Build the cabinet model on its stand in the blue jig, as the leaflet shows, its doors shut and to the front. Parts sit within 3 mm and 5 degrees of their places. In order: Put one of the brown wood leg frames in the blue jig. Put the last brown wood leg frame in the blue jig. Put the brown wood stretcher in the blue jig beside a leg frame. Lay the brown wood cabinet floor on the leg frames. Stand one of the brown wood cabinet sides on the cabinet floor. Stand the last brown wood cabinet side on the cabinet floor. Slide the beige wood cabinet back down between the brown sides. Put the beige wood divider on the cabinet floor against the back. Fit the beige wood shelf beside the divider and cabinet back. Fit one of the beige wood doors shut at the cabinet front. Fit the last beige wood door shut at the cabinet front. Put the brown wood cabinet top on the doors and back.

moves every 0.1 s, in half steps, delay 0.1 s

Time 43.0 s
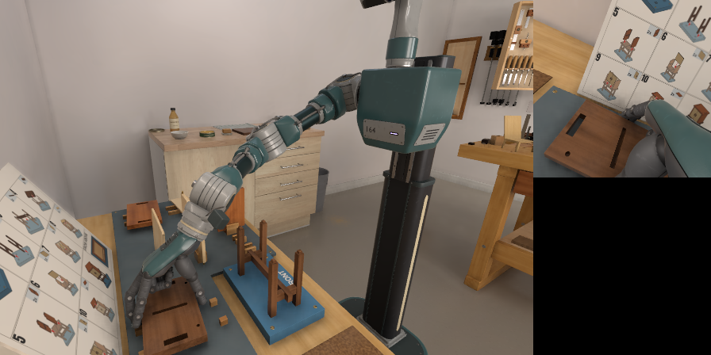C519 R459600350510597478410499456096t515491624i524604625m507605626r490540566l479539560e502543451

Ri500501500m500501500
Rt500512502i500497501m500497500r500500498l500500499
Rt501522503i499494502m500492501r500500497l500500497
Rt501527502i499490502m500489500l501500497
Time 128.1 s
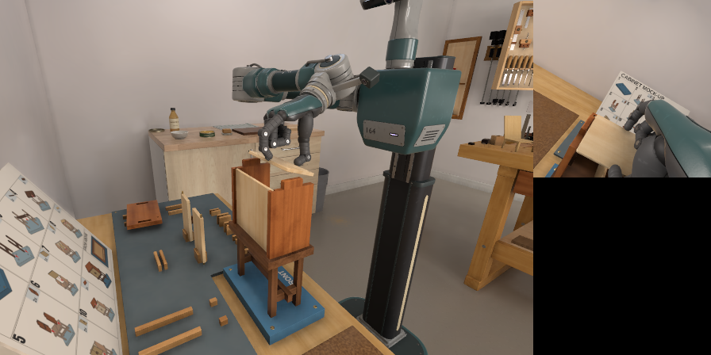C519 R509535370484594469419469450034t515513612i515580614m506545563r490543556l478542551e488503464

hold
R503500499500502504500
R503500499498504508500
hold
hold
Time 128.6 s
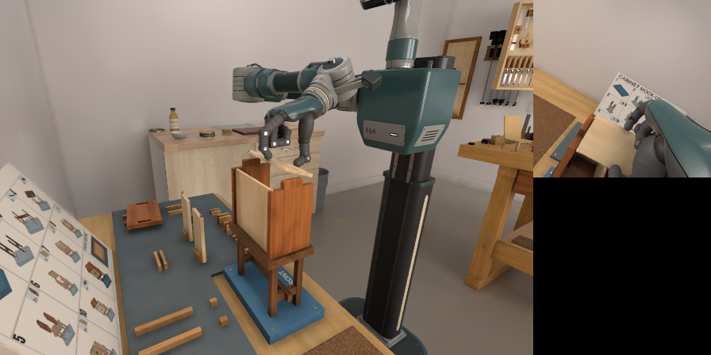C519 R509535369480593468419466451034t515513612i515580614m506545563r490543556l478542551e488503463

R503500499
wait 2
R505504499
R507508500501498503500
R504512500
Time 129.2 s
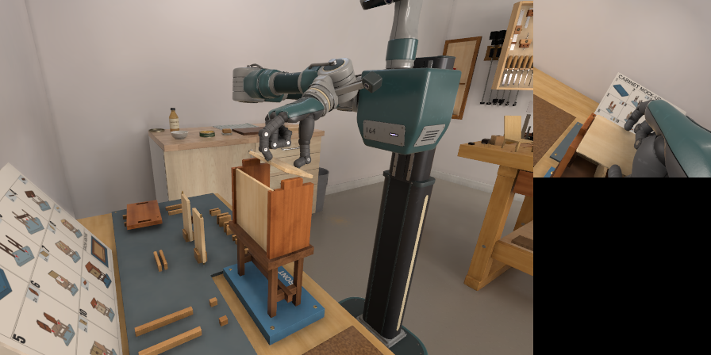C519 R509536369480593468420466451034t515513612i515580614m506545563r490543556l478542551e488503463

R503512499500498500500
R503514499
R503518499
R503530499
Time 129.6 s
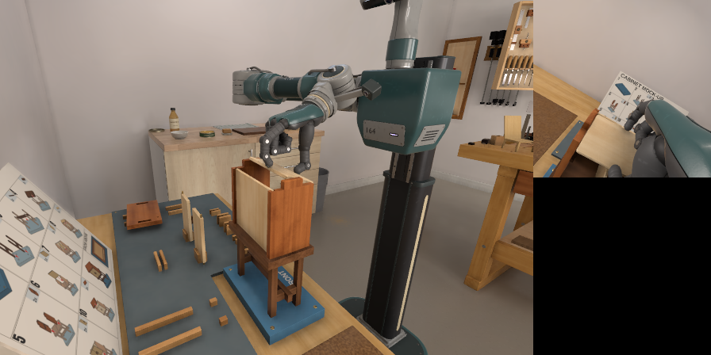C519 R509539369480593468420466450034t515513612i515580614m506545563r490543556l478542551e488505463

R503542499e497520501
R503546499
R503546499
R504538500
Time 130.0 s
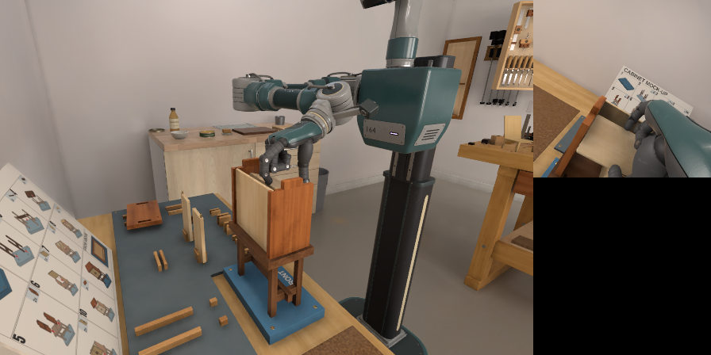C519 R509548369480593468420466450034t515513612i515580614m506545563r490543556l478542551e488509463

R504526500
R503512499
R503504499
hold
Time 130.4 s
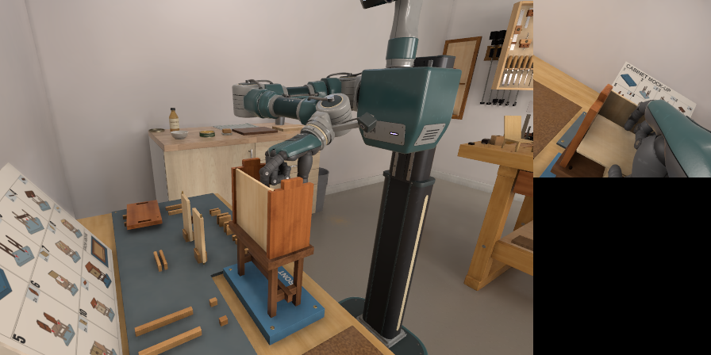C519 R510553370480593468420466450034t515513612i515580614m506545563r490543556l478542551e488513463

hold
Rt500503500i500497499
Rt500500501i500499500
Rt500499502i500501502
Rt500498503i500502504
Rt500498504i500503505
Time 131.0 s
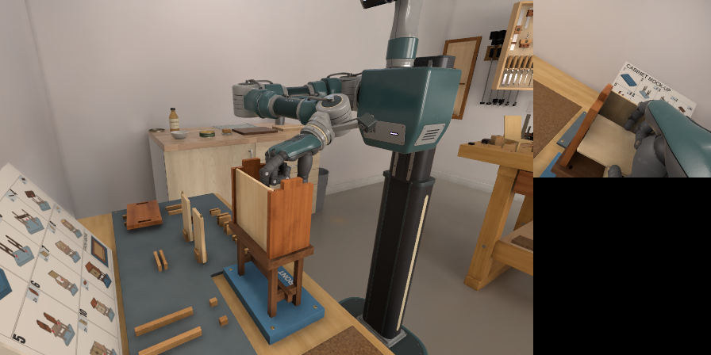C519 R510553370480593468420466450035t515513613i515581615m506545563r490543556l478542551e488513463

Ri500502504
Rt500497503i500502502m500499504r500499502l500499501
Rt500497502m500498507r500498506l501497503
R515496507i500501500m500499509r500499504l500498504
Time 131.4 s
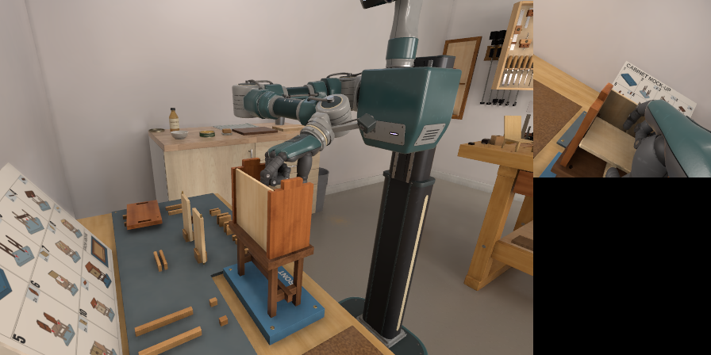C519 R509553370480593468420466450040t515510617i515585619m506544565r490542557l478542551e488513463

R535492519t500498501i500501500r500499503l501498504e500492496
R556494531i500501500m500501504r500498504l500499505e506496487
R570502540m500500503e506506483
R563516538502502497500l500501503e506512483
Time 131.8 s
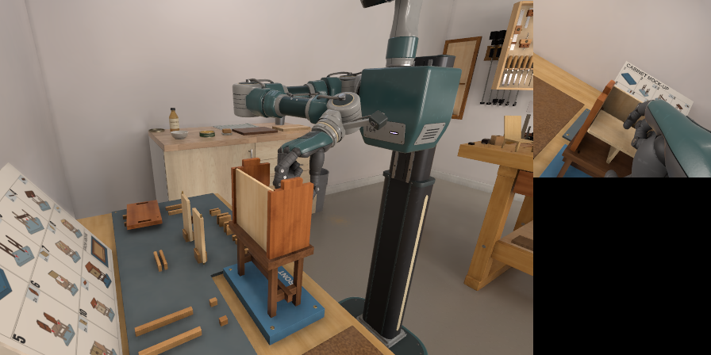C519 R518552375480593468420465450042t515507619i515586619m506544573r490540563l478539557e489512462

R543532529504502493500r500500502l501500502e502522492
R525538520507500492500
R515536514507500492500r500501501
R509526508504500493500r500501501
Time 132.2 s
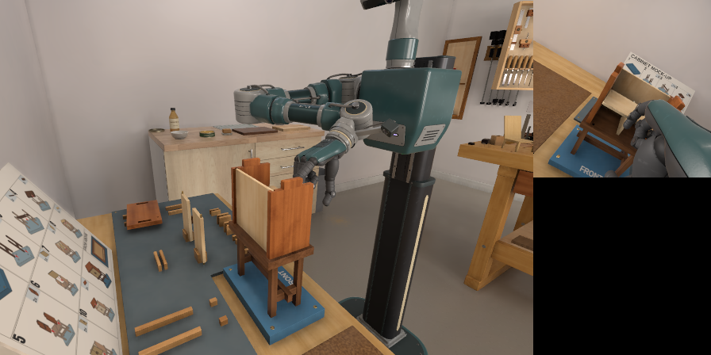C519 R526559381484594471419471450042t515507619i515586619m506543574r490539565l479539560e490517459

R507512504
hold
hold
hold
R491498492
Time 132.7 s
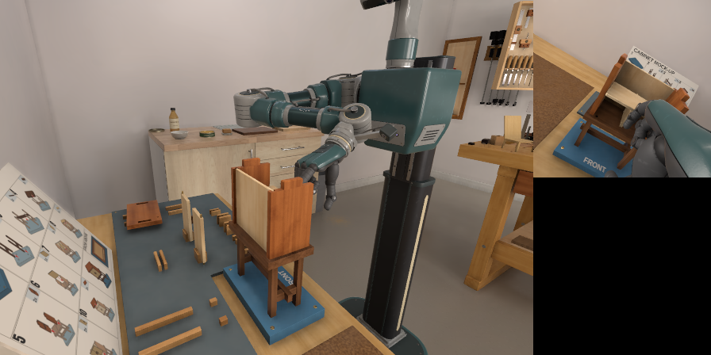C519 R527561382486595472418473449042t515507619i515586619m506543574r490540566l479539560e490519460

R480498486
R479498488
R484498488
R487498490
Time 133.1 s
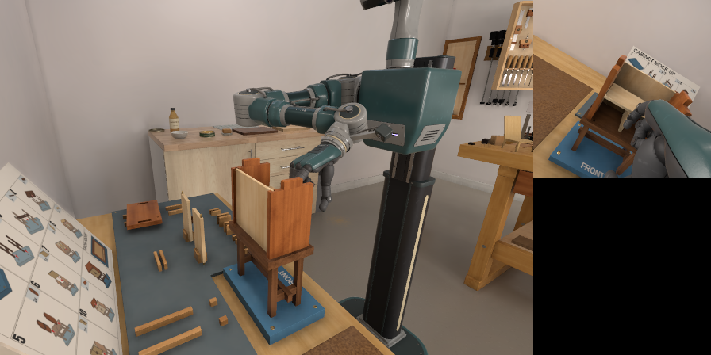C519 R523561380487595472418473449042t515507619i515586619m506543574r490540566l479539560e489519461

R492500493
R498500496
hold
hold
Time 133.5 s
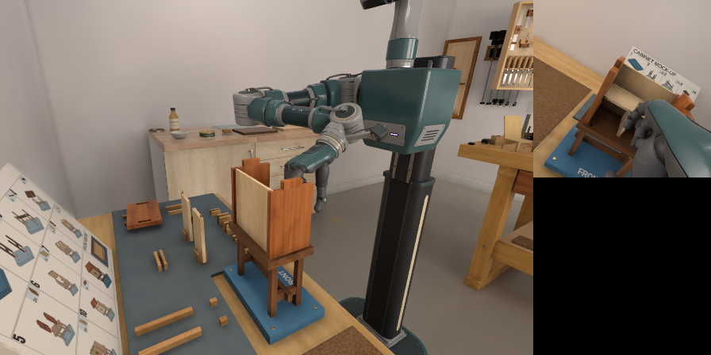C519 R521561378487595472418473449042t515507619i515586619m506543574r490540566l479539560e489518462

hold
hold
R515500507e499492497
R527500514e502496492
R530500516
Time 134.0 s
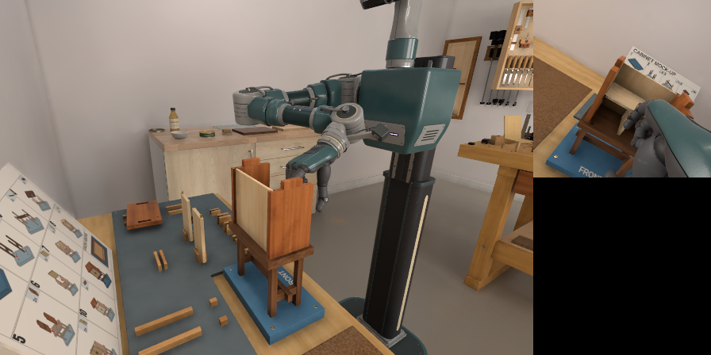C519 R523561379487595472418473449042t515507619i515586619m506543574r490540566l479539560e489518462

R528500515
R518500509
hold
hold
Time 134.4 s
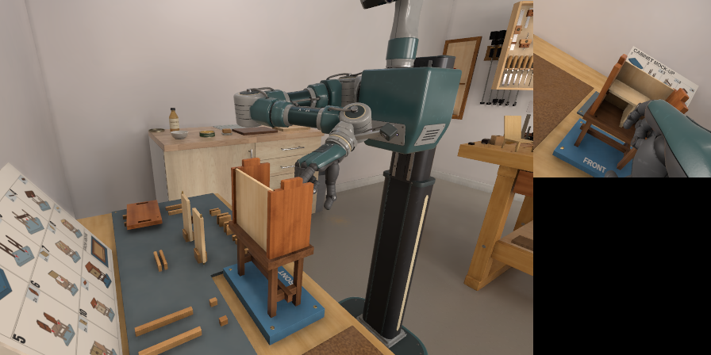C519 R527561382486595472418473449042t515507619i515586619m506543574r490540566l479539560e490519460

hold
Ri500501501m500500501
Rt501496503i502506504m499501512
Rt501489505i505513506m499515535
Rt498484504i505516503m499537546
Rt500486502i506509502m501558537
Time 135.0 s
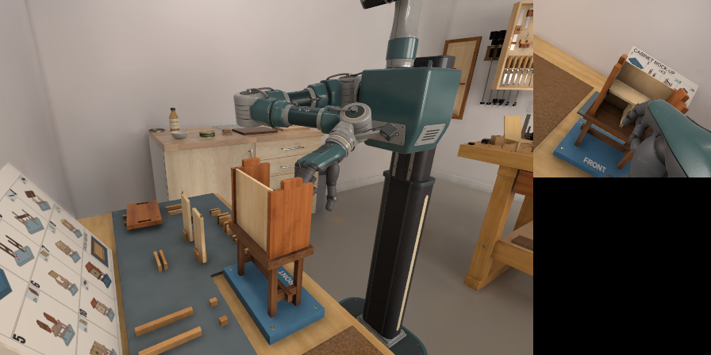C519 R527561382487595472418473449058t515500623i518597625m505549599r490540566l479539560e490519460

Rt501492500i505506500m501543518
Rt501496499m501528502
Rm501511499
hold
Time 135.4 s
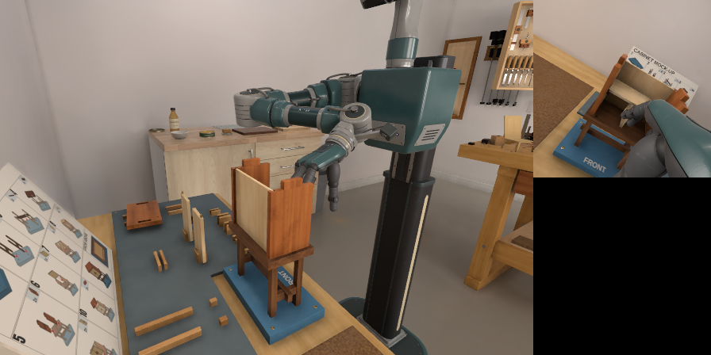C519 R527561382487595472418473449096t515488623i524604625m506602626r490540566l479539560e490519460

Rt500503501i500499500m500501500
R507488504t500511501i500495500m500493499
R512470512t500516501i500490500m500489499
R503448518t500514501i500493499m500489500
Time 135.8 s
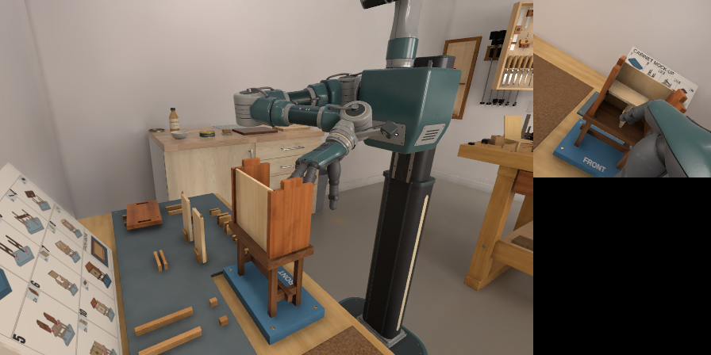C519 R528559383487595472418473449090t515495624i523597627m506601625r490540566l479539560e490518460

R486426520499500502500t500512500m500488500e485454528
R466416522496500502500t500512500i500494499m500487500e479446550
R450416521495500504500t500511500i500489500m500488500
R435430519495498504500t500511500i500488500m500488500
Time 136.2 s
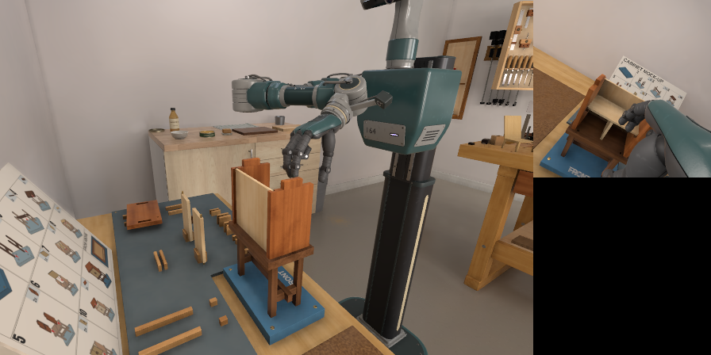C519 R522544387485594470418471450061t515511625i523589625m506585625r490540566l479539560e487510465

R423444519496498502500t500509500i500489500m500488500
R412466517497500501500t500509500i500488500m500488500e489486596
R406486516497500498500t500509500i500488500m500488500
R404508512499500495500t500508500i500489500m500495500
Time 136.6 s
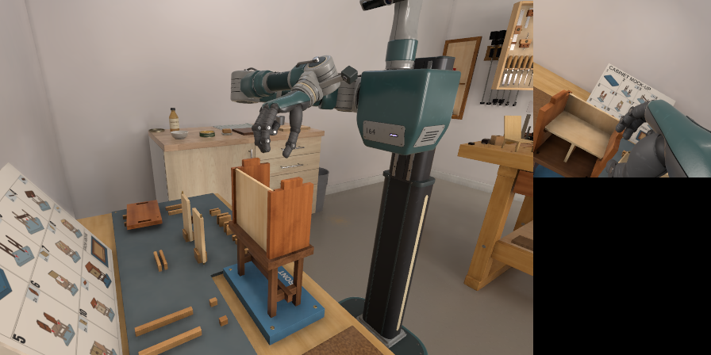C519 R504533391485593467419469450035t515522625i523573626m506571625r490540566l479539560e484505484

R404526512502500492500t500503500i500494500m500496500
R409540511506500487500i500499500m500499500e504522559
R416550508506500483500t500507498i500496499m500494499r500500499l500501499e506518541
R420560505507500481500t500502500i500499500m500499500r499500500l500501500
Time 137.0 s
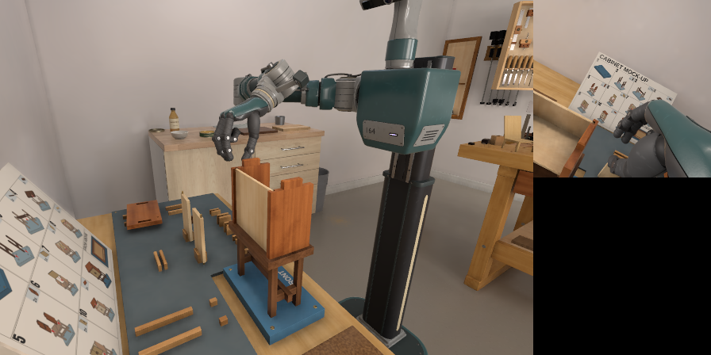C519 R483540394493595470417478449024t515527625i523566626m506565625r490540566l479539560e484509499

R424568506509500482500t500508498i500495499m500497499r500500499l500500499
R431570505509500482500t500498500i500501500m500502500r500500501l500500501
R440572503508500484500t500498500i500501500
R457564502506500487500t500496501m500502501
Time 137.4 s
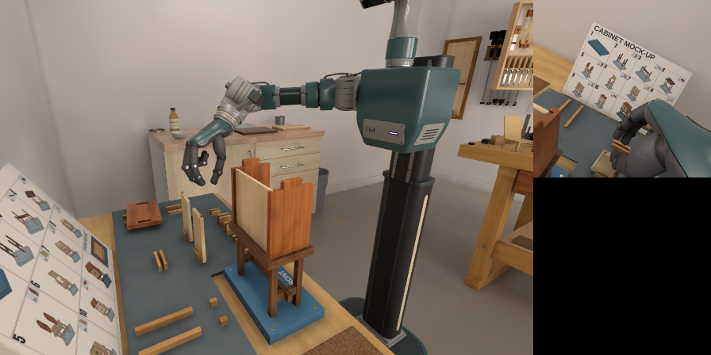C519 R467555395508597476415494448016t515532623i523563625m506563625r490540566l479539559e485514503

R477548500502500492500
R493528500
R502512501500500500500e499498497
Re499494502
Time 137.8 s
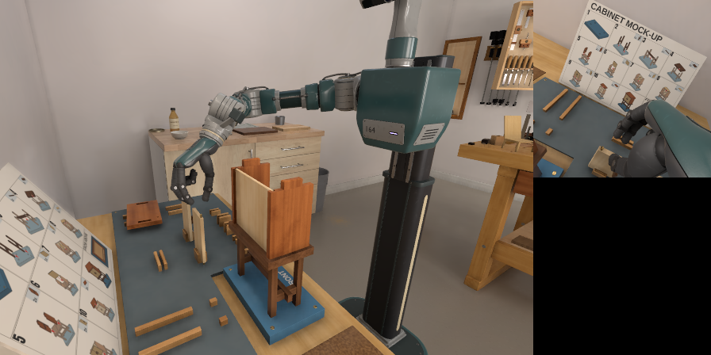C519 R462564396513597478415499448021t515529624i523564625m506565625r490540566l479539560e485518502

hold
hold
R501508498
R503524499498502503500
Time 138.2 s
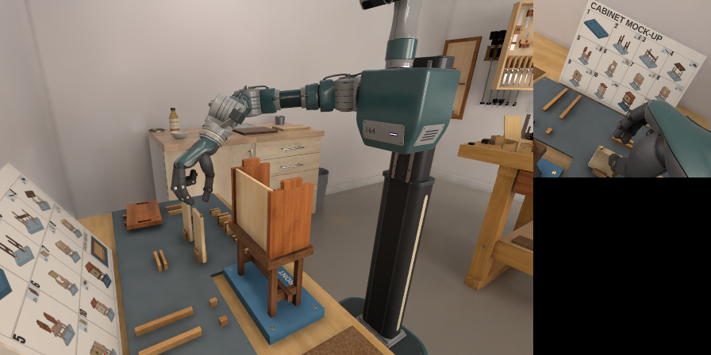C519 R462564396513597478415499448021t515529624i523564625m506565625r490540566l479539560e485517502

R504534500
R504534500498500503500
R503532499
R503530499
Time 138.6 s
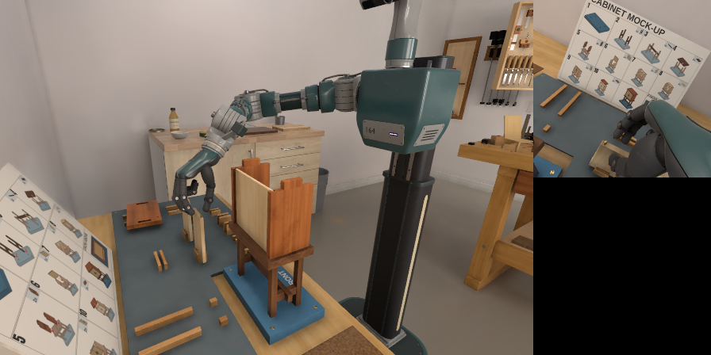C519 R462572396511597476415497448021t515529624i523564625m506565625r490540566l479539560e486521503

R503520499
R503508499
hold
hold
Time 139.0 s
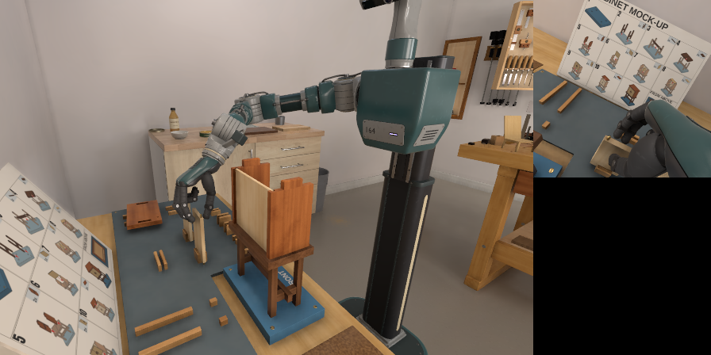C519 R462575396511597476415497448021t515529624i523564625m506565625r490540566l479539560e486523503

hold
Rt500501500m500499500
Rt500505500i500496500m500495500
Rm500495500
Rt500504500i500495500m500495500
Rt500504500i500495500m500494500
Rt500504500i500495500m500495500
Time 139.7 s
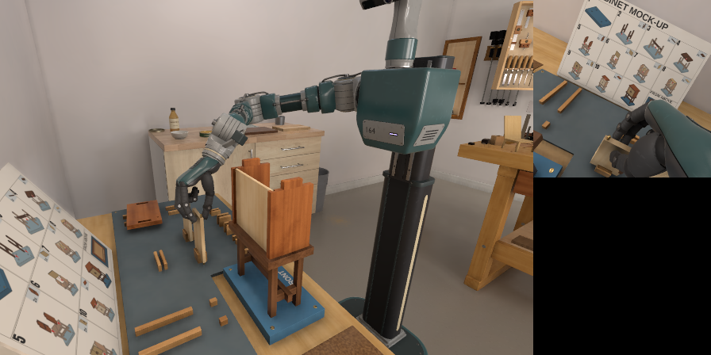C519 R462575396511597476415497448011t515534624i524560625m506559626r490540566l479539560e486523503

Rt500504500i500495500m500494500
Rt500499500i500495500m500499499
Rt500502499i500499500m500498499
Rt500508498i499498499m500497498r500500498l500500498
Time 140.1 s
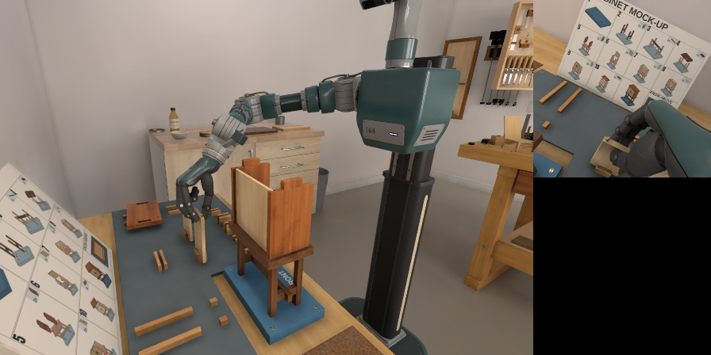C519 R462575396511597476415497448006t515534625i524555626m507555626r490540566l479539560e486523503

Rt501510497r500500497
R503482499m499496499l501500497
R503456499i500497499r500500497
R504428500i500496498m499495498r500500497l501501497e495462504
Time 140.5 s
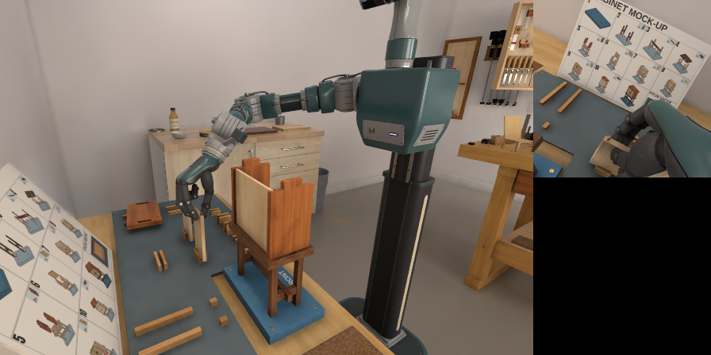C519 R462573396511597476415497448004t515537624i523556626m506556626r490540564l479539557e486523503

R510408503r500500497
R517398506
R525398508r500500497l500500498
R534398509
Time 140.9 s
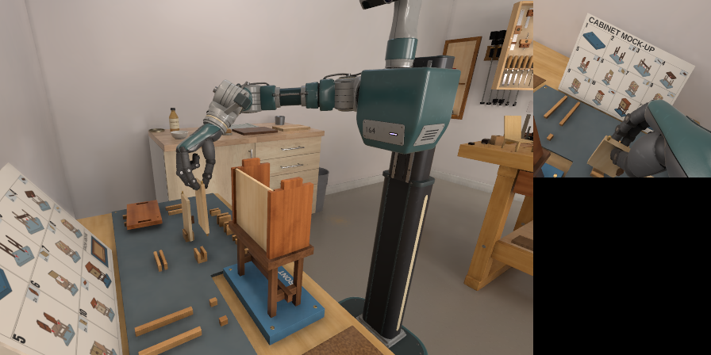C519 R464553397510597476414496448004t515536624i524556625m506555626r490540561l479540555e485514504

R540402510501500498500
R546406509t500507498r499501499l500501499e501450498
R551408508
R559410507
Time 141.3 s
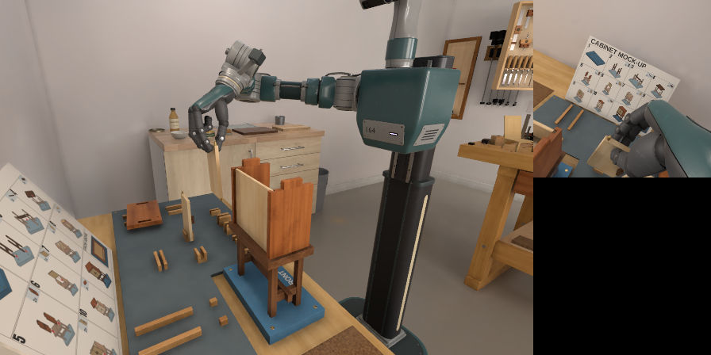C519 R473532399511596476414497449004t515536624i524556625m506555626r490541558l479541553e485505505

R565414504r500502499l500500499
R571422498503500499500
R580430492
R588444483e504452463
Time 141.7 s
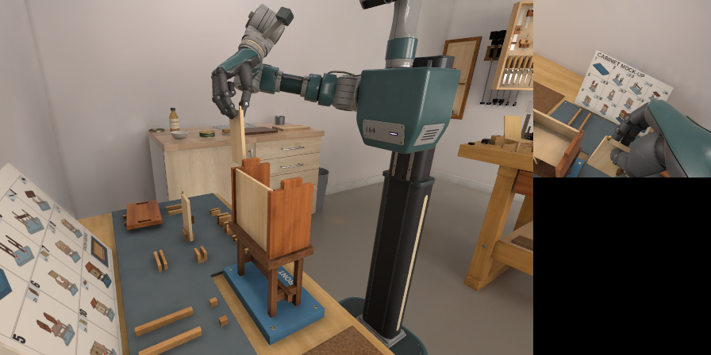C519 R487514400511597477414497449004t515536624i524556625m506555626r490542557l478541552e485495502

R593460474501498498500
R593484463
R588512451501500498500
R577536442
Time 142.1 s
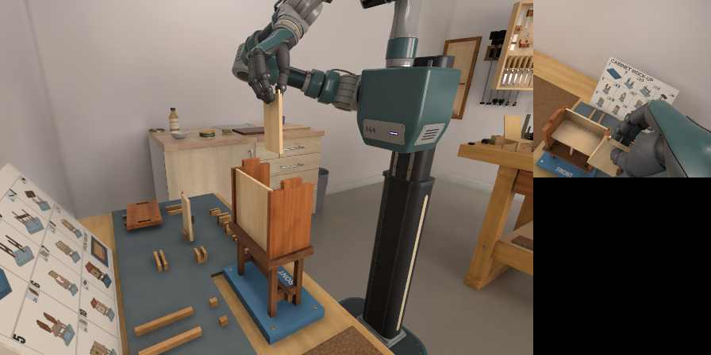C519 R507508393512597477415498448004t515536624i524556625m506555626r490543557l478541552e486486490

R566552437e507504423
R552566438e507514430
R537574438501498498500
R523578439
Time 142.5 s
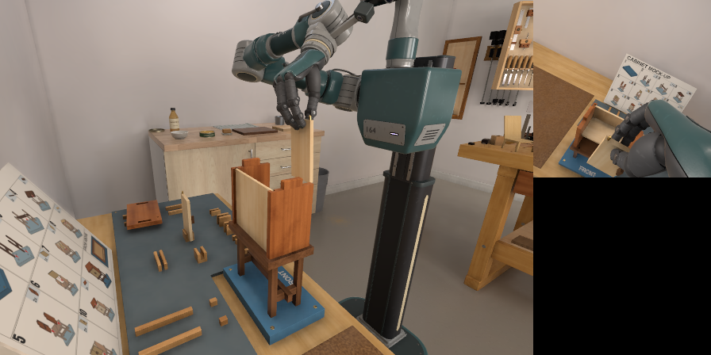C519 R519520380512597478415499448004t515536624i524556625m506555626r490543557l478541552e488486473

R509578442
R499566455
R490548470
R489526487
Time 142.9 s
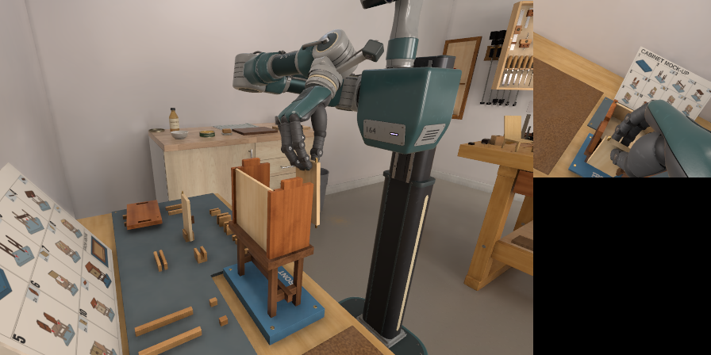C519 R520536369513597479415500447004t515536624i524556625m506555626r490543557l478541552e489495462

R496510495
hold
hold
hold
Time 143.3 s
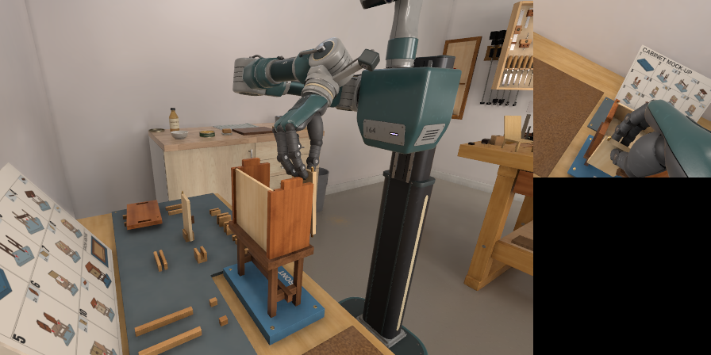C519 R519538367513597478415500447004t515536624i524556625m506555626r490543557l478541552e489497461

hold
R501498498502500504500
R499500497502498508500
R498500496502498508500
R498502496502498508500e503490495
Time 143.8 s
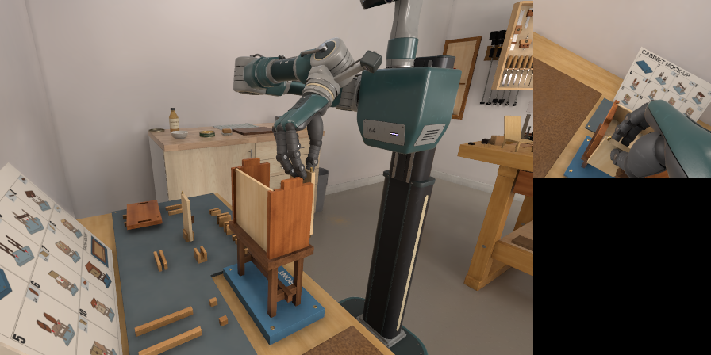C519 R518538367510597479415497447004t515536624i524556625m506555626r490543557l478541552e490497460

R492502493
R489504491
R492504493
R499500497502500501500
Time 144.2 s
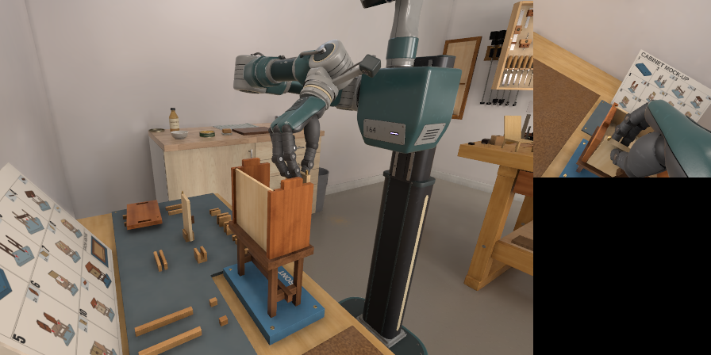C519 R516539366507598480416495446004t515536624i524556625m506555626r490543557l478541552e490496460

hold
hold
hold
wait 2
R503500499
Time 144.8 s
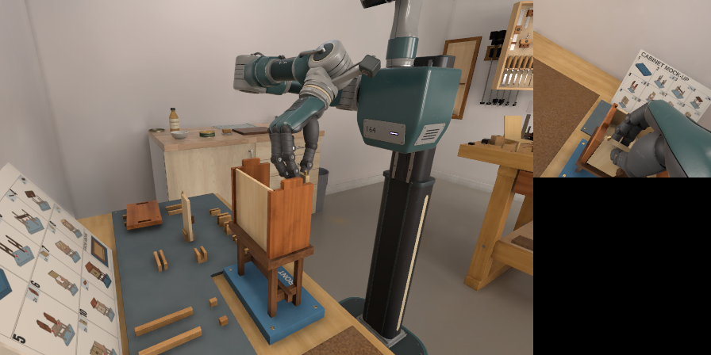C519 R516539366507598481416495446004t515536624i524556625m506555626r490543557l478541552e490496459

R504504498
R504506498
R503506499
R502506501
hold
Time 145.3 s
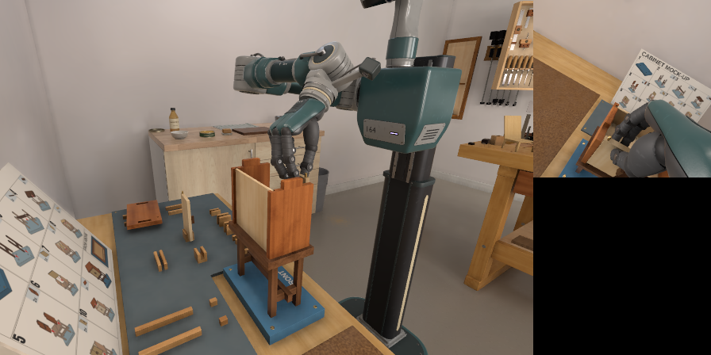C519 R516540365507598481416495446004t515536624i524556625m506555626r490543557l478541552e490496459

hold
R504500498500498500500
hold
hold
